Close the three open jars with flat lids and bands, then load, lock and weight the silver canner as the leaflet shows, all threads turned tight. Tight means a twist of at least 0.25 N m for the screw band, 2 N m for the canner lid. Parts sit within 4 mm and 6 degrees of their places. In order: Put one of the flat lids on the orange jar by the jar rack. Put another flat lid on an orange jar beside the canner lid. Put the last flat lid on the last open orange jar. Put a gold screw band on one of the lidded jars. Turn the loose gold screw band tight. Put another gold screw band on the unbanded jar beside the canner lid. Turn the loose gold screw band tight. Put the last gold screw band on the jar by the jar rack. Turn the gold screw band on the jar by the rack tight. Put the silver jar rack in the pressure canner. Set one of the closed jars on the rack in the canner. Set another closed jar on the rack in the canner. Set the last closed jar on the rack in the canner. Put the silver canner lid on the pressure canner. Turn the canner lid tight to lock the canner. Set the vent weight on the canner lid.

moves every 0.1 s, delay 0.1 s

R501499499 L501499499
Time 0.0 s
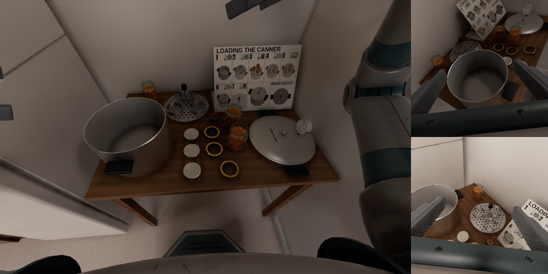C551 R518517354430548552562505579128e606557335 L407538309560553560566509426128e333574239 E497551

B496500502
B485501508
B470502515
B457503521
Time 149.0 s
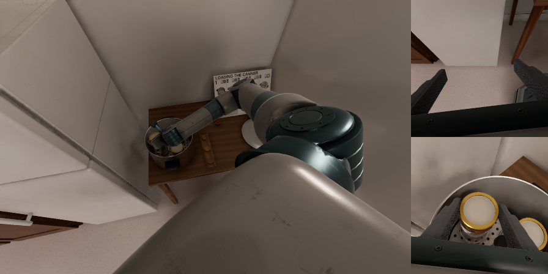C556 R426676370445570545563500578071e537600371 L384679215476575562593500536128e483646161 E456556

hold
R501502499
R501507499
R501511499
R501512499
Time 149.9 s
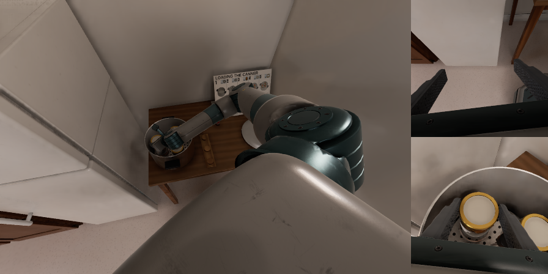C556 R426684370444570545563500578071e536604369 L384679215476575562593500536128e483646161 E456556

R501511499
hold
hold
hold
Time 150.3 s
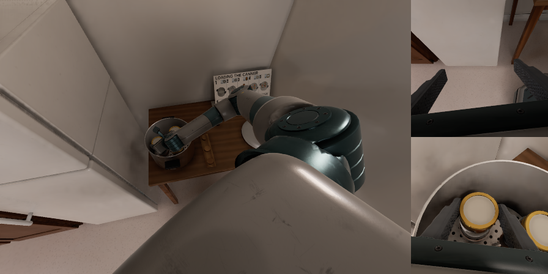C556 R426687370444570545563500578071e535606368 L384679215476574562593500536128e483646161 E456556

hold
R501498499
hold
hold
hold
R501497499
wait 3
R500499499500500500511
hold
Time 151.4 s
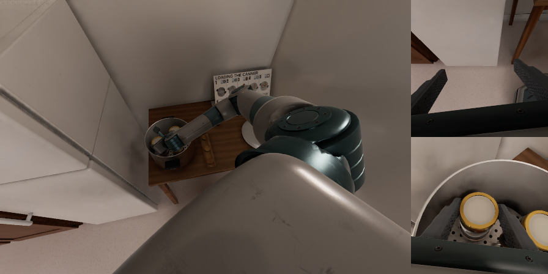C556 R426687370445570545563500578071e536606368 L384679215476575562593500536128e483646161 E456556

hold
hold
R501497499
R501486499
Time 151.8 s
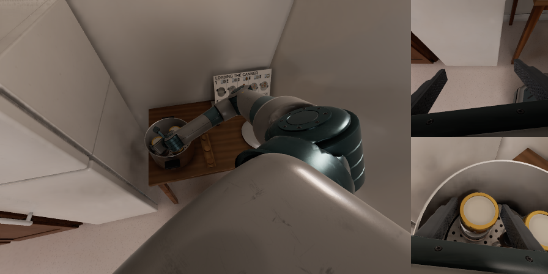C556 R426687370445570545563500578082e535606369 L384679216476574562593500536128e482646161 E456556

R501472499500501501500
R503458500498503501500
R510451501494507502494
R529456505485516504500
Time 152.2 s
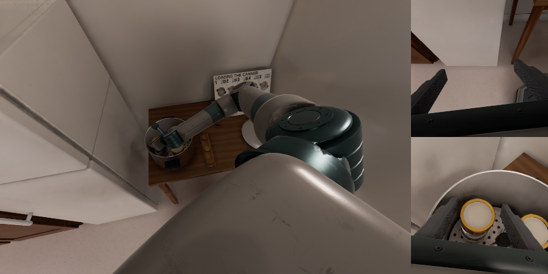C556 R427677370445570545564501577082e537603370 L384679215476574562593500536128e483646161 E456556

R551466510477524507493
R568478513473529508500
R576485515474529507496
R578490515476529506500
